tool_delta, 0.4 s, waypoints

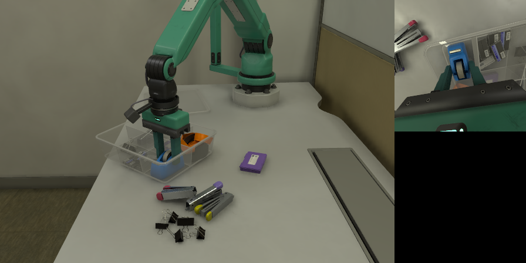R -85 416 746, 0 100 0, -78 0 62, 41. Camera 456, -1 43 90, 100 3 0

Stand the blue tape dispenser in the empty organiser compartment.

R500500500500500500515
